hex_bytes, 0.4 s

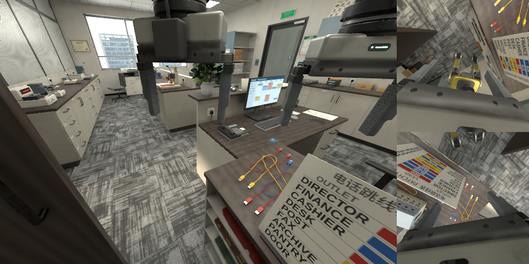R 215 96 205, 0 100 0, -96 0 29, 110. L -22 79 213, 0 100 0, 96 0 -29, 110. Base. Head 17 29. Camera 512, 0 49 87, 100 0 0

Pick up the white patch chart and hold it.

8008008008008008000008008008008008008000008018004D1800800
